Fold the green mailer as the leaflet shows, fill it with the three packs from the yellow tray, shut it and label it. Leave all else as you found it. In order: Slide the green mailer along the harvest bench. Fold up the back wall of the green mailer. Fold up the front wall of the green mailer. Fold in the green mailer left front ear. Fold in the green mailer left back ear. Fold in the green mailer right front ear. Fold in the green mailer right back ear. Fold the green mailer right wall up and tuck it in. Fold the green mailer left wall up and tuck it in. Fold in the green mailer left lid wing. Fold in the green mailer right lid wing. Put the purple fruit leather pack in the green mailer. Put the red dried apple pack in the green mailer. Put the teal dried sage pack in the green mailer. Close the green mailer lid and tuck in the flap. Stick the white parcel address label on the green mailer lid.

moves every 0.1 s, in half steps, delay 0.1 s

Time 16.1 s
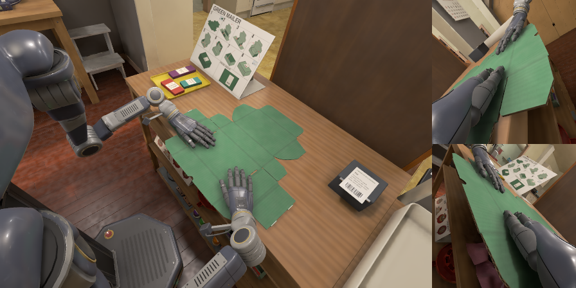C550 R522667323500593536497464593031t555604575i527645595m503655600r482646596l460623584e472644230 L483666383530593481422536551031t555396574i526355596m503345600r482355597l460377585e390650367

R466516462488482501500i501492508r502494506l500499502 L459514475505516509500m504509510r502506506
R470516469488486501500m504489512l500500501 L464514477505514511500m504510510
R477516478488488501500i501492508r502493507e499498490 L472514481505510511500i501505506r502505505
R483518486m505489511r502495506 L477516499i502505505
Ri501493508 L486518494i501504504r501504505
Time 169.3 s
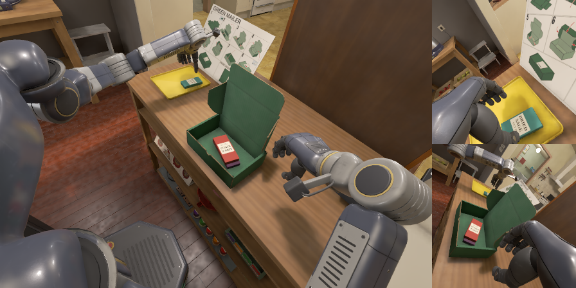C550 R546597319494597523479476595036t515521624i521573626m504572625r487573622l472575609e530595224 L479628473509599512551506414064t515493624i521414626m504413625r487413622l473412609e420602413

hold
hold
hold
L499496496
hold
L499498498
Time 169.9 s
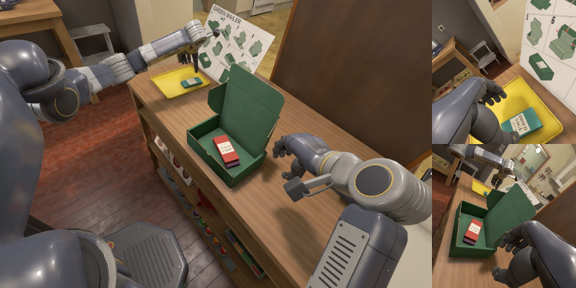C550 R546597319494597523479476595036t515521624i521573626m504572625r487573622l472575609e530595224 L480628473509599512551505414064t515493624i521414626m504413625r487413622l473412609e420602413

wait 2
L499544498500498500500
L498586499500496500500
L498586499500496500500e498534486
L498560499
L498544499
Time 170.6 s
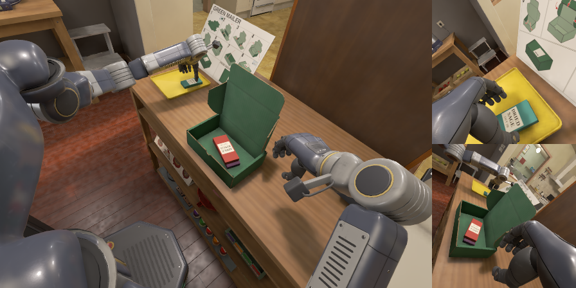C550 R546597319494597523479476595036t515521624i521573626m504572625r487573622l472575609e530595224 L480645473509599512553505415064t515493624i521414626m504413625r487413622l473412609e419609410

L497534497
L499518496
hold
hold
Lt500495500i500503500m500504500r500504500l500502500
Lt500494500i500504500m500505500r500505500
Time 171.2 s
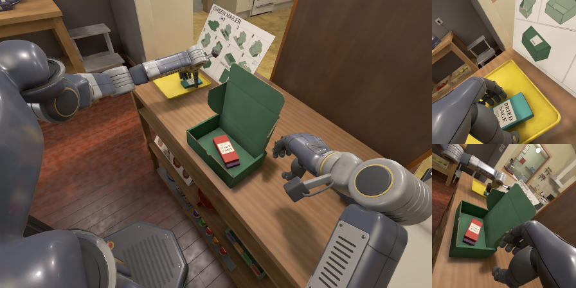C550 R546597319494597523479476595036t515521624i521573626m504572625r487573622l472575609e530595224 L480649473509599512553505415064t515493624i521414626m504414625r487413622l473412610e419612409

Lm500505500r500505500
Lt500495500i500504500m500505500r500505500
Lt500496500i500504500m500505500r500505500
Lt500496500i500505500m500505500r500505500l499497498
Lt500496500i500505500m500505500r500505500l499492498
